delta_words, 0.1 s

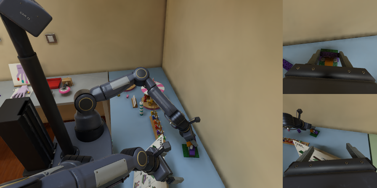R 113 649 374, 64 71 30, 42 0 -91, 110. L 316 872 674, 57 82 -2, -5 0 -100, 63. Base. Camera 987, -1 61 79, 100 1 0

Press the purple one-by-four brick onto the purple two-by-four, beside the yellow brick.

R right 0 tipaway 0 L down 6 close 10 B500500500
